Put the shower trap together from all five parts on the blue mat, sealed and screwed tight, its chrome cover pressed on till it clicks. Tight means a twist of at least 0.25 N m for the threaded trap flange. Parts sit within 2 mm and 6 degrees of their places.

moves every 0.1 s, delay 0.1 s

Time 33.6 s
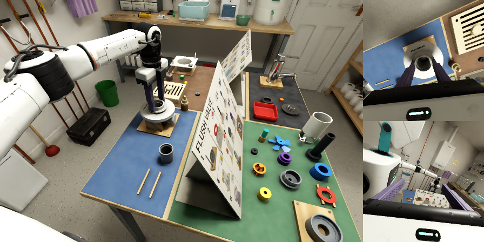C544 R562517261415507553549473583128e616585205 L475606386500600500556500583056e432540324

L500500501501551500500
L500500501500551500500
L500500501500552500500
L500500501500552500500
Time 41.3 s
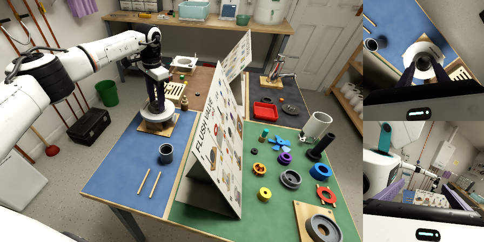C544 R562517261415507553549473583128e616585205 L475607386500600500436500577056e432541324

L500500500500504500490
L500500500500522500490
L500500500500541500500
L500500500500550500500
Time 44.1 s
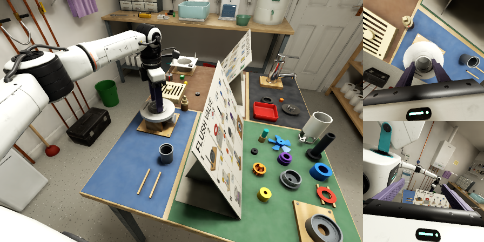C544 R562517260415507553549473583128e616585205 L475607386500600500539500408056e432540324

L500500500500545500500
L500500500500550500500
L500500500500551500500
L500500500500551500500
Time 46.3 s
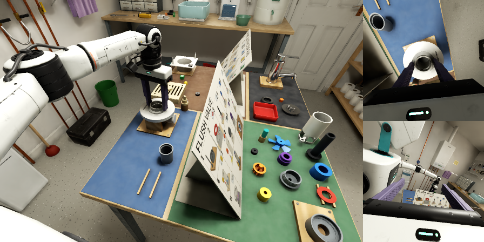C544 R562517261415507553549473583128e616585205 L475608386500600500410500544066e432540324

L500500500500478500500
L500500500500459500500
L500500500500450500500
L500500500500449500500
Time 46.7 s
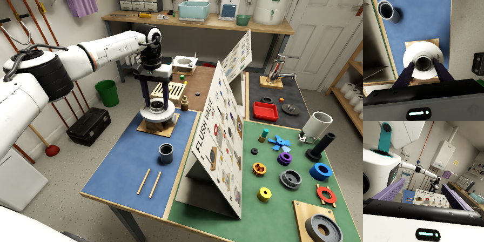C544 R562517261415507553549473583128e616585205 L475608386500600500400500504066e432540324

L500500500500449500500
L500500500500448500500
L500500500500448500500
L500500500500449500500
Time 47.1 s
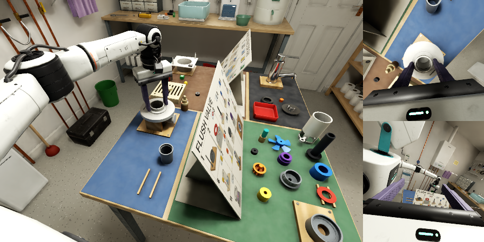C544 R562517261415507553549473583128e616585205 L475608386500600500427500432066e432541324

L500500500500449500500
L500500500500448500500e500498500
L500500500500448500500
L500500500500449500500
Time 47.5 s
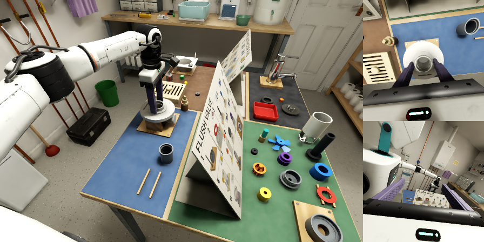C544 R562518261415507553549473583128e615586205 L475608386500600500496500400066e432541324

L500501500500449500500
L500500500501448500500
L500500500501448500500
L500500500500449500500
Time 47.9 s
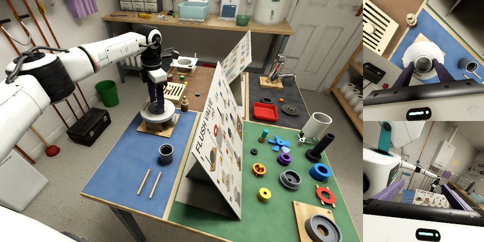C544 R562518261415507553549473583128e615586205 L475608386500600500567500426066e432541324

L500500500500449500500
L500500500500448500500
L500500500500448500500
L500500500500449500500
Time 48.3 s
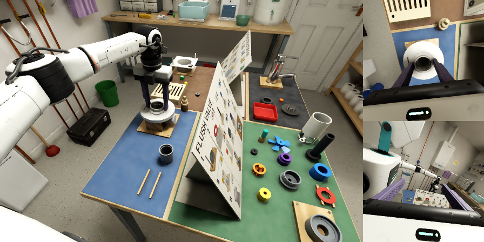C544 R562518261415507553549473583128e615586205 L475608386500600500599500485066e432542324

L500500500500449500500
L500500500500448500500
L500500500500448500500
L500500500500449500500
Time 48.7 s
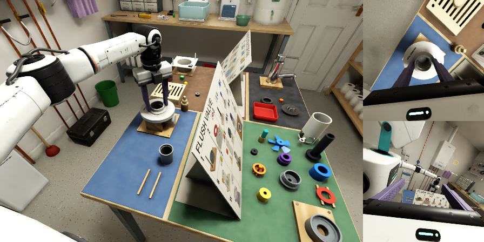C544 R562518261415507553549473583128e615586205 L475608386500600500581500559066e432542324

L500500500500449500500
L500500500500448500500e499496500
L500500500500448500500
L500499500500449500500
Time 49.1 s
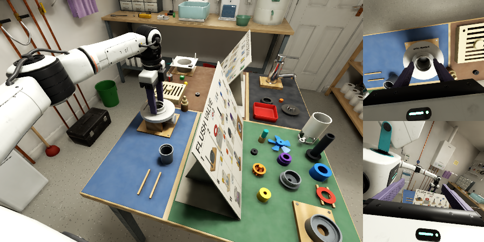C544 R562518260415507553549473583128e616586205 L475608386500600500515500599066e432541324

L500500500500449500500
L499501500500452500500
L500500500500470500500
hold
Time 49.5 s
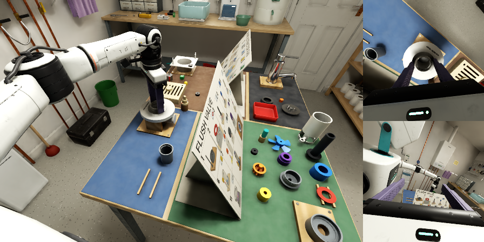C544 R562518260415507553549473583128e616585205 L474608386500600500439500579066e432541324

hold
L500500500500500500500
hold
hold
L500500500500500500460
L500500500500500500460
L500500500500500500460
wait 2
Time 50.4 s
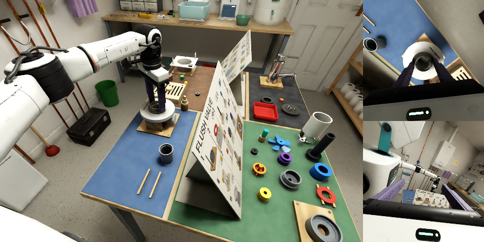C544 R562518261415507553549473583128e616585205 L474608386500600500436500577066e432541324

L500500500500500500460
L500500500500500500490
L500500500500500500490
L500500500500503500490
L500500500500520500500
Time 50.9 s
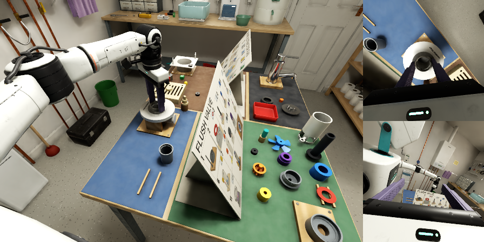C544 R562518261415507553549473583128e616585205 L475608386500600500436500577056e432541324

L500500500500539500500
L500500500500547500500
L500500500500548500500
L500500500500548500500
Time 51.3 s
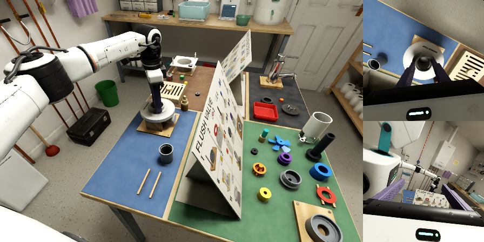C544 R562518260415507553549473583128e616585205 L475608386500600500479500598056e432541324

L500500500500548500500
L500500500500548500500
L500500500500548500500
L500500500500548500500
